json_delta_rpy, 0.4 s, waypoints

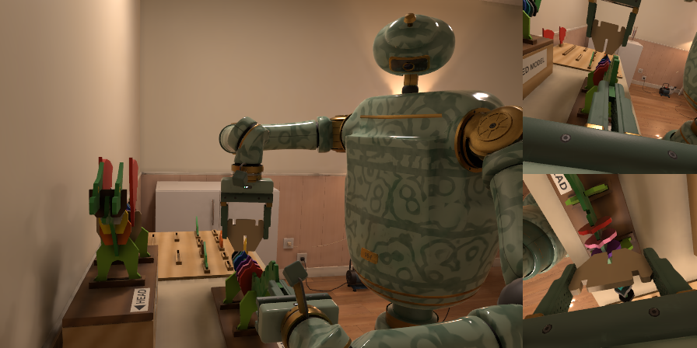R 438 -74 195, 0 0 -100, 95 -31 0, 79. L 462 144 160, -17 -98 1, -98 17 0, 6. Base. Camera 745 693 428, -40 -91 -12, -92 40 4

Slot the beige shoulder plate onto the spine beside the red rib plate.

{"right": {"position": {"x": -4.7, "y": 56.5, "z": -26.4}, "rotation": {"roll": 0.4, "pitch": -0.3, "yaw": 8.3}, "grip": 0.63}, "left": {"position": {"x": 0.0, "y": 0.3, "z": 0.1}, "rotation": {"roll": -0.1, "pitch": 0.0, "yaw": 0.1}, "grip": 0.00}, "base": {"forward": 0.0, "left": -0.1, "turn_left": 0.0}}
